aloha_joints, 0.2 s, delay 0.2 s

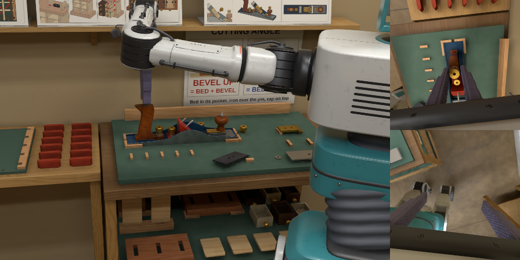R joints 122 55 -80 130 -51 104 -98, 270 -200 302, 0 0 -100, 0 -100 0, 128. L joints 70 106 -66 90 96 -94 105, 271 641 164, 0 0 -100, 87 50 0, 27. Torso joints 362. Base. Camera -977 162 682, 88 23 -42, 27 -96 4
[1.213, 1.856, -1.151, 1.568, 1.669, -1.648, 1.831, 0.21, 2.132, 0.953, -1.390, 2.264, -0.894, 1.822, -1.711, 1.00, 0.362, 0.000, 0.000, 0.000]

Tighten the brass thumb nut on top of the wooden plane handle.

[1.210, 1.859, -1.151, 1.570, 1.672, -1.645, 1.626, 0.13, 2.132, 0.953, -1.390, 2.264, -0.893, 1.822, -1.711, 1.00, 0.362, 0.000, 0.000, 0.000]
